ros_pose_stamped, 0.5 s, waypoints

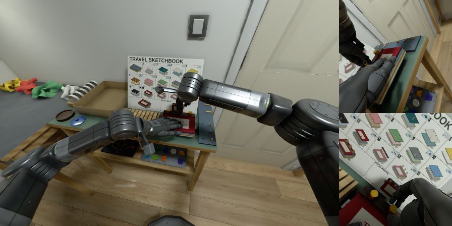R 596 -12 882, 0 4 -100, 100 1 1, 19, tips 14 30 124, 24 63 125, 6 64 125, -10 40 61, -21 40 54. L 453 55 832, 9 -8 -99, -67 73 -12, 30, tips 56 -104 75, 27 -143 96, 4 -153 102, -18 -145 98, -40 -123 85. Base. Head 4 33. Camera 170 6 1259, 73 6 -68, 7 -100 -1
right_pose: {position: {x: 0.5958, y: -0.0117, z: 0.8815}, orientation: {x: -0.704, y: -0.710, z: -0.016, w: 0.013}}
right_gripper: {position: 0.0186}
right_thumb: {thumb_x: 0.0139, thumb_y: 0.0300, thumb_z: 0.1242}
right_index: {index_x: 0.0242, index_y: 0.0633, index_z: 0.1253}
right_middle: {middle_x: 0.0063, middle_y: 0.0639, middle_z: 0.1250}
right_ring: {ring_x: -0.0095, ring_y: 0.0398, ring_z: 0.0605}
right_little: {little_x: -0.0213, little_y: 0.0397, little_z: 0.0539}
left_pose: {position: {x: 0.4529, y: 0.0548, z: 0.8318}, orientation: {x: -0.363, y: 0.930, z: -0.053, w: 0.026}}
left_gripper: {position: 0.0298}
left_thumb: {thumb_x: 0.0559, thumb_y: -0.1035, thumb_z: 0.0749}
left_index: {index_x: 0.0271, index_y: -0.1433, index_z: 0.0965}
left_middle: {middle_x: 0.0037, middle_y: -0.1534, middle_z: 0.1019}
left_ring: {ring_x: -0.0180, ring_y: -0.1450, ring_z: 0.0976}
left_little: {little_x: -0.0397, little_y: -0.1227, little_z: 0.0850}
base: {forward: 0.0000, left: 0.0000, turn_left: 0.000}
head: {pan: 0.068, tilt: 0.571}

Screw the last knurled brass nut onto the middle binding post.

right_pose: {position: {x: 0.5966, y: -0.0122, z: 0.8807}, orientation: {x: -0.275, y: -0.961, z: -0.021, w: 0.003}}
right_gripper: {position: 0.0201}
right_thumb: {thumb_x: 0.0144, thumb_y: 0.0293, thumb_z: 0.1241}
right_index: {index_x: 0.0242, index_y: 0.0641, index_z: 0.1253}
right_middle: {middle_x: 0.0063, middle_y: 0.0641, middle_z: 0.1250}
right_ring: {ring_x: -0.0095, ring_y: 0.0397, ring_z: 0.0635}
right_little: {little_x: -0.0214, little_y: 0.0397, little_z: 0.0574}
left_pose: {position: {x: 0.4511, y: 0.0576, z: 0.8216}, orientation: {x: -0.364, y: 0.931, z: -0.024, w: 0.010}}
left_gripper: {position: 0.0147}
left_thumb: {thumb_x: 0.0560, thumb_y: -0.1039, thumb_z: 0.0752}
left_index: {index_x: 0.0272, index_y: -0.1432, index_z: 0.0965}
left_middle: {middle_x: 0.0041, middle_y: -0.1328, middle_z: 0.1196}
left_ring: {ring_x: -0.0179, ring_y: -0.1444, ring_z: 0.0982}
left_little: {little_x: -0.0400, little_y: -0.1220, little_z: 0.0856}
